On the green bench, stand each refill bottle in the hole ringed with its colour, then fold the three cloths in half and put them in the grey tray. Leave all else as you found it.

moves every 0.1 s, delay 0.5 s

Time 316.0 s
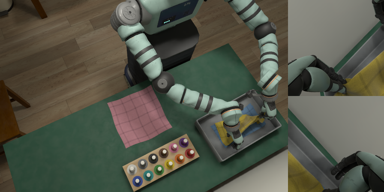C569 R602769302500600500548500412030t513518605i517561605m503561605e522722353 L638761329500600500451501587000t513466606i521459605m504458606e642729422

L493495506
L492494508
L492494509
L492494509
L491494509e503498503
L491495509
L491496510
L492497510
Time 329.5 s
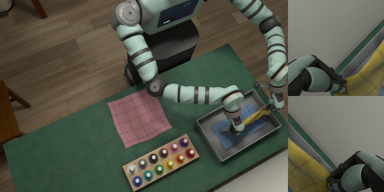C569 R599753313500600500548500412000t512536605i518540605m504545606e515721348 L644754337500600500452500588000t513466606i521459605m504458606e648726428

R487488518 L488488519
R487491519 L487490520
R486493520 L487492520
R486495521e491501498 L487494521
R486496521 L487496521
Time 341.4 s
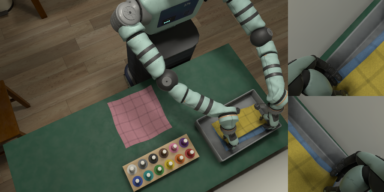C569 R601780303497600506548507413021t513522604i518556605m503556605e526723356 L648779326490598517453480586021t512477604i518444605m503444605e635727413

hold
hold
R497497502
hold
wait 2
R498494502 L499494501
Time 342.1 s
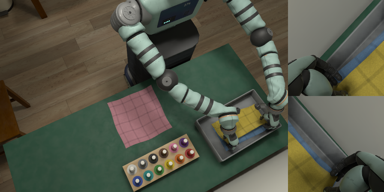C569 R601780303497600506548507413022t513522604i518557605m503556605e526723356 L648779326490598518453479586021t512477604i518444605m503443605e635726413

R498490502 L499490501
R498485501 L498486501
R497481501 L498483501
R498480502 L499481501
R498481502 L499481501
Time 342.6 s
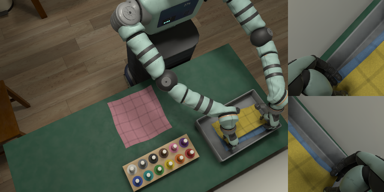C569 R601779303497600506548507413022t513522604i518557605m503556605e525723356 L648779326490598518453479586021t512477604i518444605m503443605e635726413

R498484501 L499484501
R499488501 L499489502
R499493501
hold
hold
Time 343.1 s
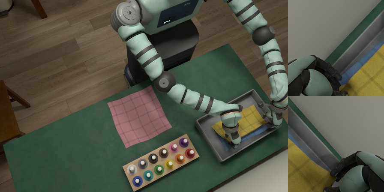C569 R601771304497600506548507413022t513522604i518557605m503556605e523722354 L648771326490598518453479586021t512477604i518444605m503443605e637724413

R498502501497500498500
R497506501493500496500
R496509500491500495500
R497511500491500494500e488511498
R497512500490501494500
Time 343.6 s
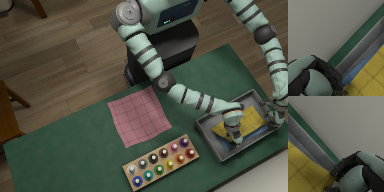C569 R601768303497600506548507413022t513522604i518557605m503556605e523720353 L648768326490598518453479586021t512477604i518444605m503443605e638723413

R497511500490501494500
R497511500491500495500 L499498501
R497511500492500496500
R498509501
R499508501
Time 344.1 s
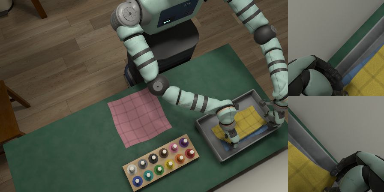C569 R601773302505600492548491413022t513522604i518557605m503556605e517726351 L648768326490598518453479586021t512477604i518444605m503443605e638722413

R499507501
R498507501
R498507501
R498505501
R499502501
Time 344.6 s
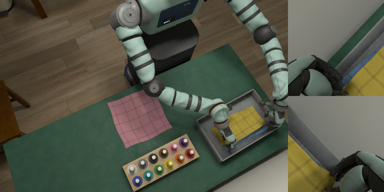C569 R600779302512597479546476415022t513522604i518557605m503556605e513732352 L648768326490598518453479586021t512477604i518444605m503443605e637722413

hold
hold
hold
R499500499t501495501i500503501m500503500
R500500498t501494501
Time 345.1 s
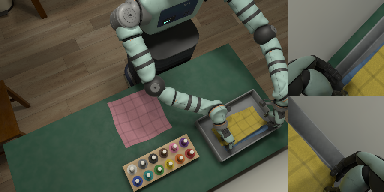C569 R600783302512597479546476415021t512523604i518557605m503556605e514733354 L648768326490598518453479586021t512477604i518444605m503443605e637722413

R500499497t501491500i500505500m500506500
R500500497t501494500i500501500m500502500
R501500497t501489500i500506500m500506500
R500499498t501489500
R500500499
Rt501492500
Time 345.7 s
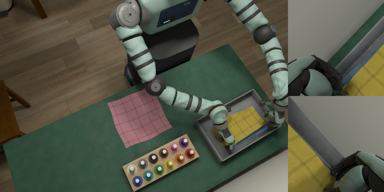C569 R601783301511597479546477415026t512520604i518559606m503559605e514733354 L648768326490598518453479586021t512477604i518444605m503443605e637722413

hold
hold
R499496501501500500500t501494501
R499491501502500501500
R499487501504500502500
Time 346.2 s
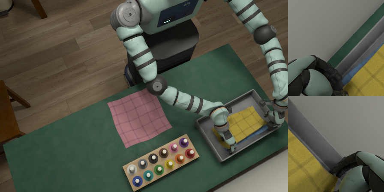C569 R601783300511597479546477415040t513513604i518565606m503566605e516732354 L648768326490598518453479586021t512477604i518444605m503443605e637722413

R499484501505499503500t500503500
R498481501506500503500t499506500
R498480501506500503500
R498479501507500504500
R498478502507500504500
R499482502506500503500
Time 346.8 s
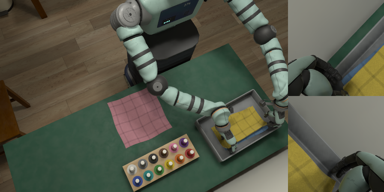C569 R601780300510598483547481414046t513507605i518566606m503566605e516730353 L648768326490598518453479586021t512477604i518444605m503443605e637722413

R499487502504500502500e507487499
R498492502502500501500
hold
L498498501
hold
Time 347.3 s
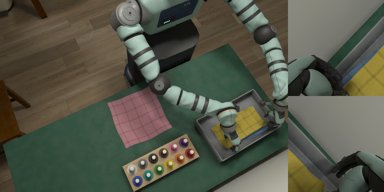C569 R601770300503600495548494412041t513512605i518566606m503566605e519724352 L648768326490598518453479586021t512477604i518444605m503443605e637722413

hold
hold
R499498501
R499498500
hold
hold
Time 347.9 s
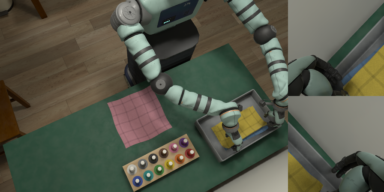C569 R601767301501600499548499412041t513512605i518566606m503566605e520720351 L648768326490598518453479586021t512477604i518444605m503443605e637722413

hold
R495497505 L496497505499500500500t501506500i500495500m500495500
R491496510 L493496509499500499500t501510500i500491500m500491500
R486495517500501501500 L488494516498501499500
R481493522 L482492522497501499500t500505500i500495500
R476492528501501500500 L477492527497501499500
R471493531501501500500 L471492530497501498500
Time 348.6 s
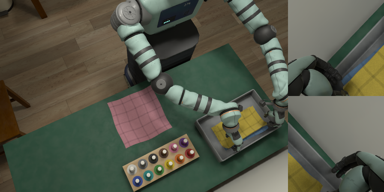C569 R601767300501600499548499412041t513512605i518566606m503566605e520720351 L648768326490598518453479586021t512477604i518444605m503443605e637722413

R465496532501501501500 L466494530497501498500
R462498531501502501500e465513497 L463497529496502498500
R460500530 L460499528496502498500
R460501530501502501500 L460500528496501499500
R460501530 L460500528496501499500
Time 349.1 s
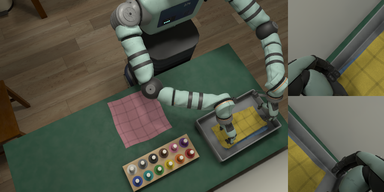C569 R593765310501600499547499412041t513512605i518566606m503566605e508726348 L640765335492599514454484587039t513487604i518435605m503434605e644727423

R461501530501502501500 L461500528497502498500
R465503529 L464502527497502498500
R469505528501501501500 L468504527498501499500
R473506528 L473505527
R477507528e483506506 L476507526500500500500
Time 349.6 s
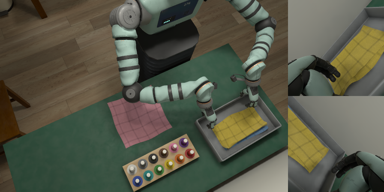C569 R573764326500600499544499410041t513512605i518566606m503566605e489734347 L621764351497600505456494589040t513487604i518435605m503434605e647733434

R479508528 L478508526
R480509528 L481508526
R482508527 L483508525
R484507524 L484507522
R488505518 L488505516
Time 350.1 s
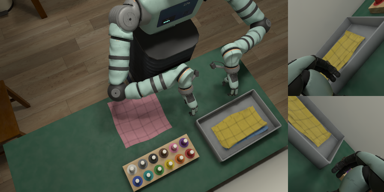C569 R555767342500600500542499409041t513512605i518566606m503566605e473740350 L603766365500600500458500591040t513487604i518435605m503434605e645740438

R492503512 L492503511
R496501506 L496501506
hold
hold
hold
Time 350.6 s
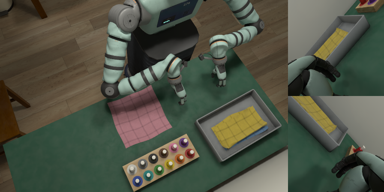C569 R545771356500600500542500409041t513512605i518566606m503566605e465745355 L592771378500600500458500591040t513487604i518435605m503434605e641747442

hold
R500499501 L500499501
R501499501
hold
hold
hold
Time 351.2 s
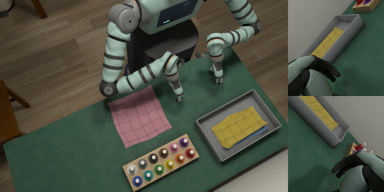C569 R543773359500600500542500409041t513512605i518566606m503566605e464746357 L590773381500600500458500591040t513487604i518435605m503434605e640749444

B500497500
B500489500
B500478500
B500467501
L495498498 B499457501
B499449501
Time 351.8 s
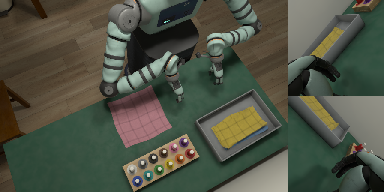C569 R543773359499600500542500409041t513512605i518566606m503566605e464746357 L591773381500600500458500591040t513487604i518435605m503434605e640749444

B500443501
B500438501
B499435501
B499435501
B499438501
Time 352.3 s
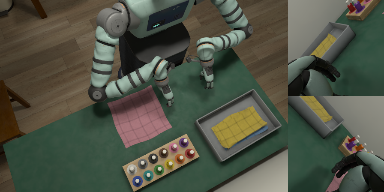C569 R528773352499600500543501410041t513512605i518566606m503566605e451746351 L576773374500600500457500590040t513487604i518435605m503434605e627749437

B500441501
B500448501
B499456501
B499465500
B500475500
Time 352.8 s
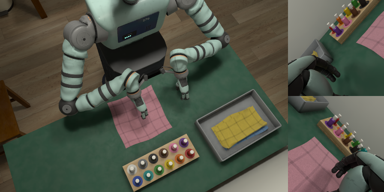C569 R497773337500600500543500410041t513512605i518566606m503566605e422747336 L545773359500600500457500590040t513487604i518435605m503434605e597749424

B500487500
hold
hold
hold
hold
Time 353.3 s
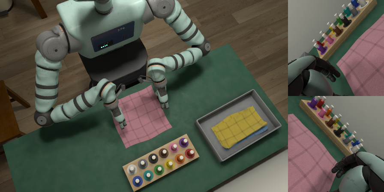C569 R475773326500600500543500410041t513512605i518566606m503566605e398747324 L522773348500600500457500590040t513487604i518435605m503434605e573749412

hold
hold
hold
hold
R500502501 L500503501
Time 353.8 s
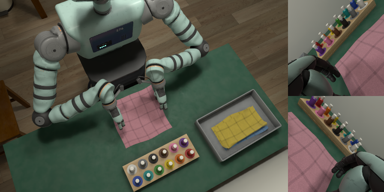C569 R474773325499600500543500410041t513512605i518566606m503566605e395747322 L522773348500600500457500590040t513487604i518435605m503434605e570749411

R499507502 L499507501
R498513502500501500500 L499513501500501500500
R497517502 L499517501
R497518502500501500500 L499518501500501500500
R498516501 L499516502
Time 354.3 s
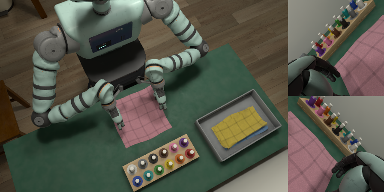C569 R474773325500600500543500410041t513512605i518566606m503566605e395746322 L521773348500600500457500590040t513487604i518435605m503434605e570749411

R499511501 L500511501
R499507501 L499507501
R500506501 L499506501
R500506501 L500505501
R500505501 L500505501
